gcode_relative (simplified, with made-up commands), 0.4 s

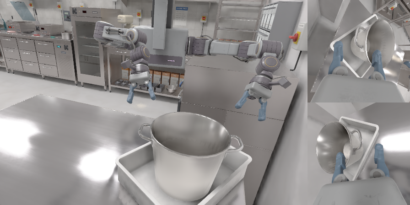R 555 11 267, 68 20 -70, -1 -96 -28, 72. L 561 377 267, 64 -31 -70, 0 -91 41, 72. Base. Camera 1179 148 546, -90 -13 -42, -17 98 5

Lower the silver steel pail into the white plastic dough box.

M2
